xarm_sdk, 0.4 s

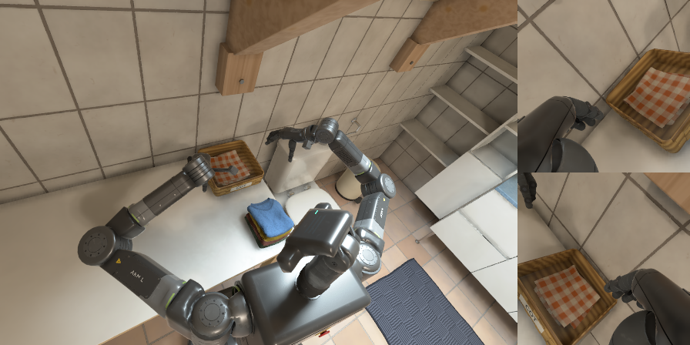R 533 -202 272, 4 11 -99, 84 54 9, 96, tips 15 -12 123, 21 106 124, 4 106 126, -12 107 121, -27 101 104. L 511 108 222, 8 -10 -99, -96 24 -10, 96, tips 15 12 123, 21 -106 124, 4 -106 125, -13 -107 122, -28 -105 102. Base. Camera -36 303 994, 51 -40 -76, -36 -90 23
right.set_servo_cartesian([533.1, -202.0, 272.4, 174.7, -4.3, 123.3])
right.set_gripper_position(850)
right.move_thumb(14.8, -11.9, 123.1)
right.move_index(20.9, 105.7, 124.2)
right.move_middle(3.8, 106.1, 125.6)
right.move_ring(-12.2, 107.0, 121.4)
right.move_little(-27.3, 101.1, 104.0)
left.set_servo_cartesian([510.5, 107.8, 222.1, -174.1, -4.1, -104.5])
left.set_gripper_position(850)
left.move_thumb(15.0, 12.1, 123.0)
left.move_index(21.0, -105.8, 124.0)
left.move_middle(4.1, -106.0, 125.4)
left.move_ring(-13.0, -107.2, 121.8)
left.move_little(-28.2, -104.8, 102.0)
base.move(0.0, 0.0, 0.0)

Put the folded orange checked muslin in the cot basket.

finish()
